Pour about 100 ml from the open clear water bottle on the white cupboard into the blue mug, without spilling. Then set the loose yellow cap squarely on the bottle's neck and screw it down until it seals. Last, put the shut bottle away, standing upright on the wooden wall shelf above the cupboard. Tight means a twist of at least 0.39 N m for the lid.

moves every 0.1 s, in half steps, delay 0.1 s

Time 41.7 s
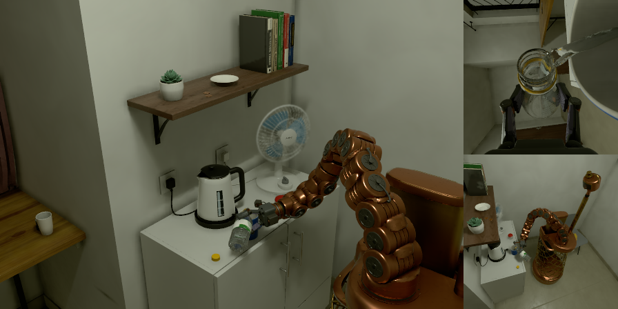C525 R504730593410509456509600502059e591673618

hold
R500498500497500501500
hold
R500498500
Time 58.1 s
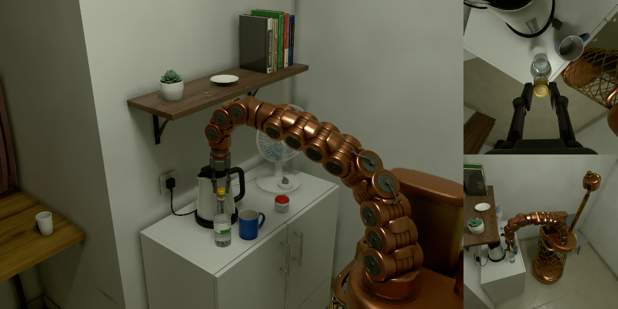C525 R487702608500600500600500496030e534627576

R498510499
R497514501
R498516499
R498518499
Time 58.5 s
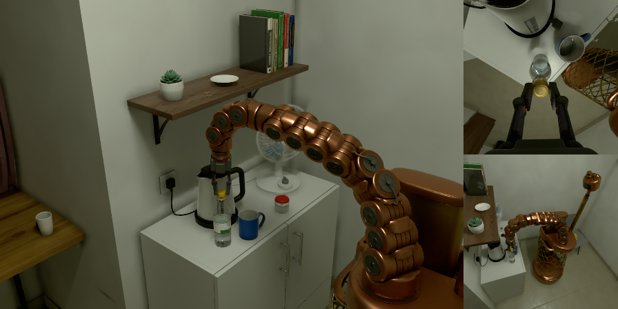C525 R487703608499600500600501496030e534627575

hold
R500518500
hold
hold
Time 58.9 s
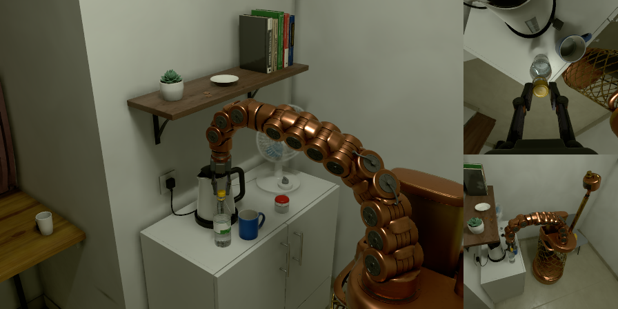C525 R487703608499600501600501496030e534626575

hold
hold
hold
hold
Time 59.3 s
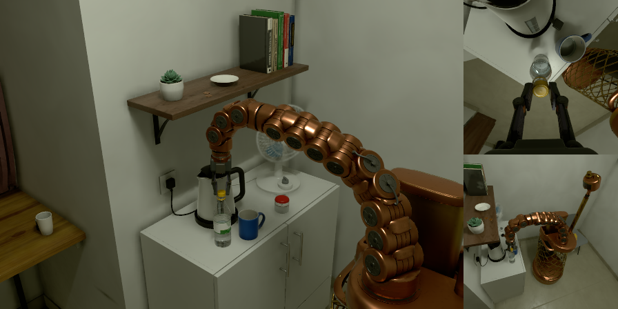C525 R487703608499600501600501497030e534626575

hold
hold
hold
hold
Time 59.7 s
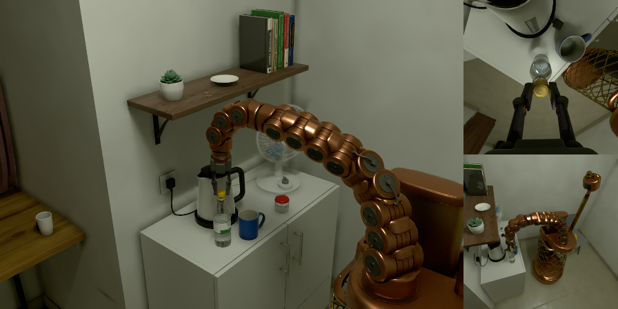C525 R487703608499600500600501497030e534626575

R500510500
R500504500
R498498499
R497496501
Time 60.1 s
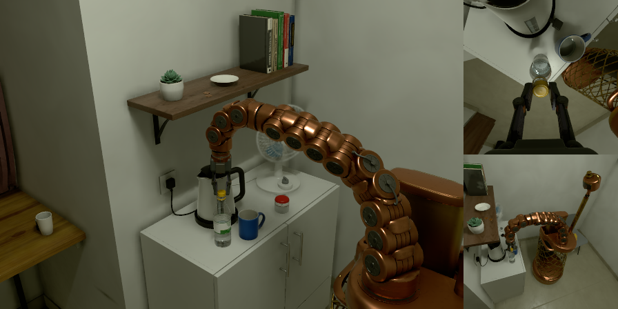C525 R487703608500600500600500497030e534627575

R497496501
hold
hold
hold
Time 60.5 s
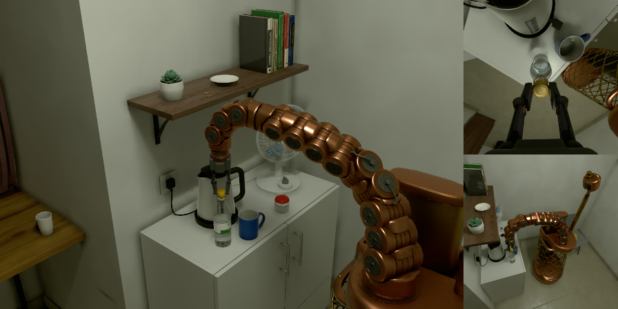C525 R486702608500600500600500496030e534627576

R500502500
R500504500
R500508500
R500510500
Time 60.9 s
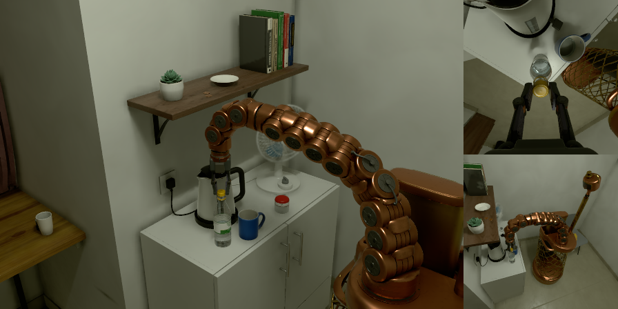C525 R487703608500600500600500496030e534627576

R500510500
R500508500
R500506500
hold
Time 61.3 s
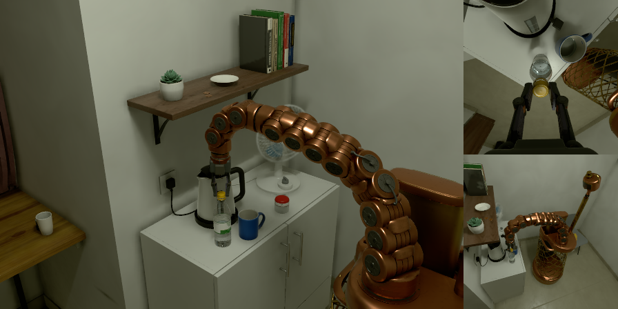C525 R487704608500600500600500497030e534627576

hold
hold
R500506500500542500500
R500506500500586500500
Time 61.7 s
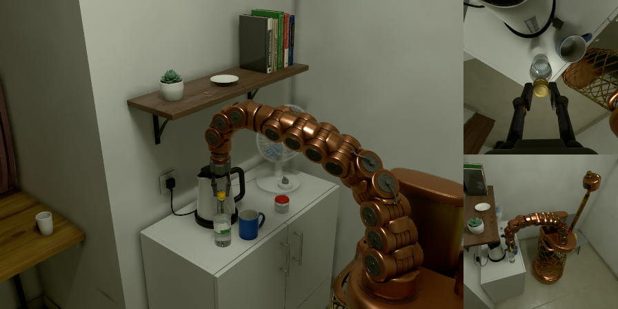C525 R487704608500600500600500494030e534627576

R501506498500606500500
R501506498500606500500
R501506498500606500500
R501506498500608500500
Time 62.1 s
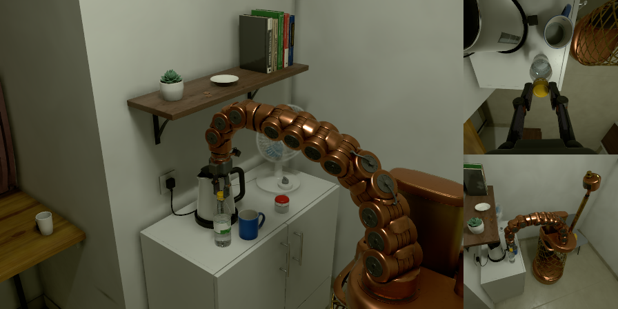C525 R487704608500600500569500428030e533626575

R501506498500608500500
R499506497500606500500
R500506500500606500500
R500506500500608500500
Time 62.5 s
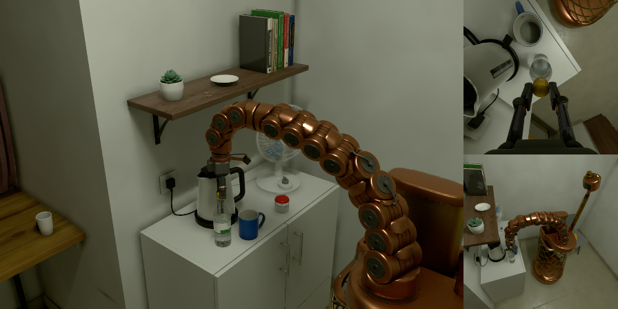C525 R487704608500600500509500400030e533625575

R501506498500608500500
R501506498500608500500e500508500
R500506500500606500500
R502506501500606500500
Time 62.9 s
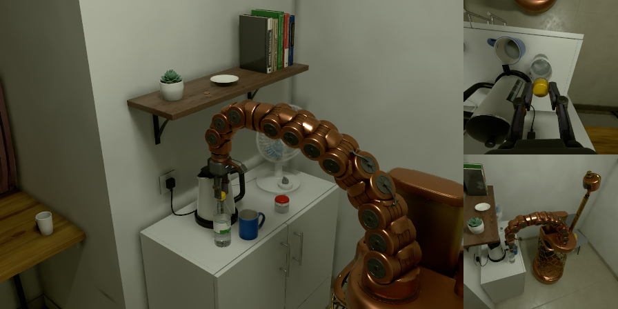C525 R487704607500600501437500422030e533625574

R499506497500608500500
R500506500500608500500
R500506500498608499500
R500506500500606500500
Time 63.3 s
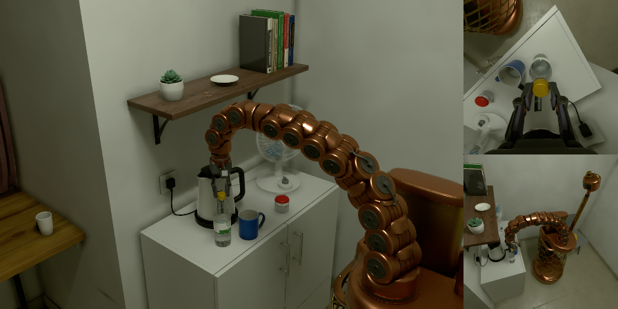C525 R486705607500600501400500498030e532625574

R500506500500606500500
R501506498500608500500
R501506498500608500500
R501506498500608500500
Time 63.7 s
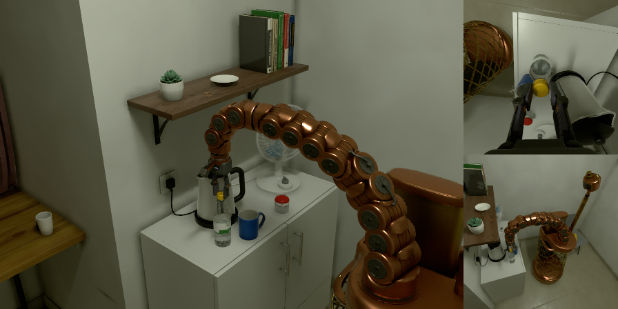C525 R486705608500600500427500568030e532625574

R500506500499608502500
R502506501499600502500
R502506501500564500500
hold
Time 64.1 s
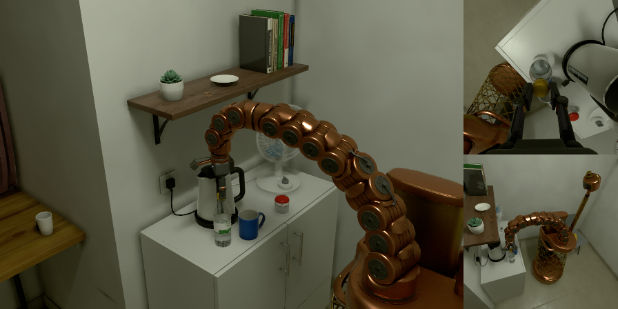C525 R486705608500600500490500599030e532624575

R499506497500506500500
hold
hold
R500496500
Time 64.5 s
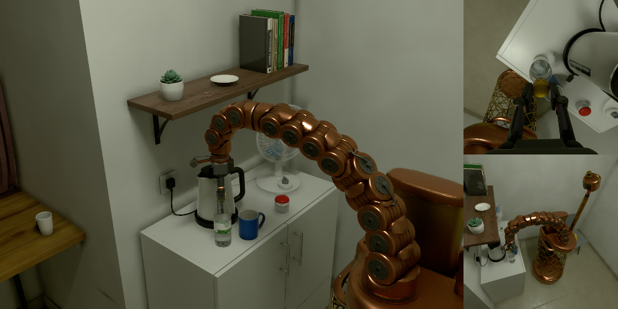C525 R486705608500600500495500600030e532624574

R500482500
R498462499502498501500
R495452497504494500500
R484462492511486502500
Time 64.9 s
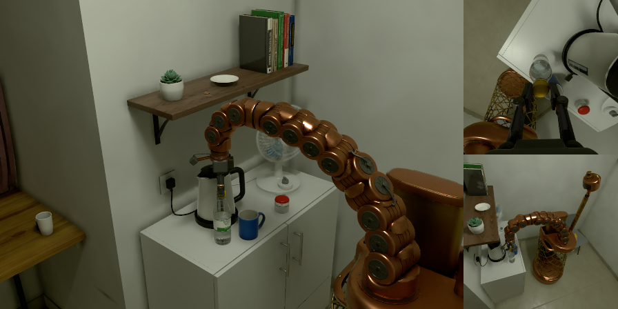C525 R486701608499600501494499600030e533623574

R473476490518480504500
R465486488522476507500e492498448
R465488485525474506500
R460510477527468505500
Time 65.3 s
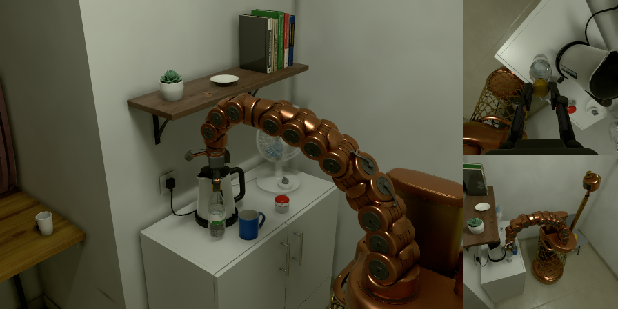C525 R481691607495599512483488598030e533617567

R452538468534458502500
R444548458539452501500
R438544452541446502500
R435528457539448506500
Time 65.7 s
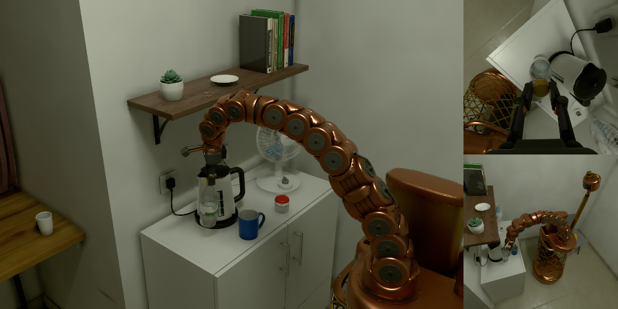C525 R476691606490597523473475593030e533616563

R452508475531462507500e486492435
R469508500525472509500e480504423
R470526503528470508500e477542405
R468554510533466507500e474578406
